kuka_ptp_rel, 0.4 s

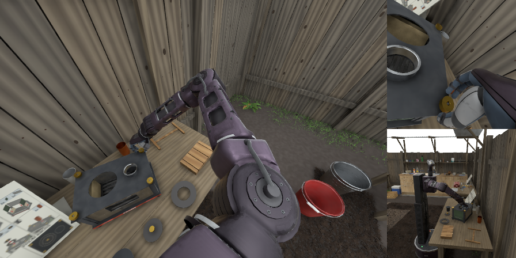R joints 100 48 -135 96 65 -17 37, 536 -197 901, 0 0 -100, 85 52 0, 34, tips 12 16 105, 20 63 105, 5 63 105, -9 35 54, -19 33 48. Torso joints 712. Base. Head -52 46. Camera 101 -66 1434, 43 -55 -72, -79 -62 0

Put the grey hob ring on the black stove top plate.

PTP_REL {A1 1.90, A2 1.36, A3 1.23, A4 1.77, A5 3.49, A6 -2.40, A7 -3.41}
GRIP(44.2)
SET_thumb({thumb_x 0.0, thumb_y -4.3, thumb_z 0.0})
SET_index({index_x 0.1, index_y 5.2, index_z 0.0})
SET_middle({middle_x 0.0, middle_y 5.1, middle_z 0.0})
SET_ring({ring_x 0.0, ring_y -1.1, ring_z 0.6})
SET_little({little_x 0.3, little_y -1.4, little_z 2.5})
SET_torso({t1 1.9})
